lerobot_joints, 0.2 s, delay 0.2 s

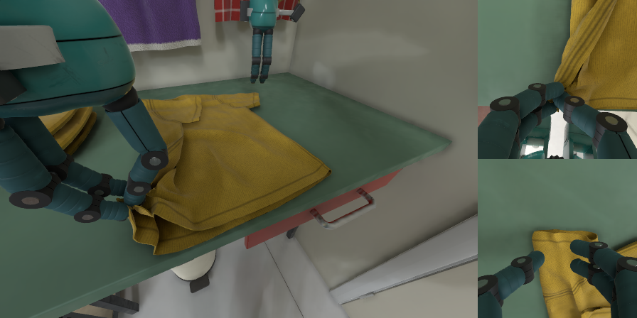R joints 86 38 -65 56 82 -88 -133, 614 -183 931, 6 0 -100, -97 22 -5, 27, tips 0 -22 146, 12 21 147, -12 21 147. L joints 121 41 -112 126 -82 51 18, 303 56 919, 0 1 -100, 12 -99 -1, 0, tips 0 4 146, 12 -1 145, -12 -7 148. Torso joints 482. Base. Head -15 42. Camera 189 -21 1044, 72 -19 -67, -26 -97 0
{"right_j1.pos": 85.8, "right_j2.pos": 38.3, "right_j3.pos": -65.3, "right_j4.pos": 55.9, "right_j5.pos": 81.6, "right_j6.pos": -87.8, "right_j7.pos": -132.9, "right_grip.pos": 21, "right_thumb_x.pos": 0.0, "right_thumb_y.pos": -22.3, "right_thumb_z.pos": 145.6, "right_index_x.pos": 11.5, "right_index_y.pos": 21.4, "right_index_z.pos": 146.5, "right_middle_x.pos": -11.5, "right_middle_y.pos": 21.3, "right_middle_z.pos": 146.7, "left_j1.pos": 121.4, "left_j2.pos": 40.7, "left_j3.pos": -112.5, "left_j4.pos": 126.4, "left_j5.pos": -82.3, "left_j6.pos": 51.4, "left_j7.pos": 17.6, "left_grip.pos": 0, "left_thumb_x.pos": 0.0, "left_thumb_y.pos": 4.2, "left_thumb_z.pos": 146.0, "left_index_x.pos": 11.5, "left_index_y.pos": -1.5, "left_index_z.pos": 145.4, "left_middle_x.pos": -11.5, "left_middle_y.pos": -6.7, "left_middle_z.pos": 147.8, "t1.pos": 482.2, "forward.pos": 0.0, "left.pos": 0.0, "turn_left.pos": 0.0, "pan.pos": -15.0, "tilt.pos": 42.0}

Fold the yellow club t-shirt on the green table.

{"right_j1.pos": 86.1, "right_j2.pos": 38.6, "right_j3.pos": -65.2, "right_j4.pos": 56.4, "right_j5.pos": 81.6, "right_j6.pos": -87.9, "right_j7.pos": -132.7, "right_grip.pos": 21, "right_thumb_x.pos": 0.0, "right_thumb_y.pos": -22.6, "right_thumb_z.pos": 145.7, "right_index_x.pos": 11.5, "right_index_y.pos": 21.7, "right_index_z.pos": 147.0, "right_middle_x.pos": -11.5, "right_middle_y.pos": 21.6, "right_middle_z.pos": 147.2, "left_j1.pos": 122.3, "left_j2.pos": 40.4, "left_j3.pos": -115.6, "left_j4.pos": 126.3, "left_j5.pos": -81.1, "left_j6.pos": 54.3, "left_j7.pos": 16.3, "left_grip.pos": 0, "left_thumb_x.pos": 0.0, "left_thumb_y.pos": -19.0, "left_thumb_z.pos": 132.1, "left_index_x.pos": 11.5, "left_index_y.pos": 12.7, "left_index_z.pos": 137.5, "left_middle_x.pos": -11.5, "left_middle_y.pos": 14.0, "left_middle_z.pos": 137.9, "t1.pos": 481.2, "forward.pos": -0.1, "left.pos": 0.1, "turn_left.pos": 0.0, "pan.pos": -15.0, "tilt.pos": 42.0}
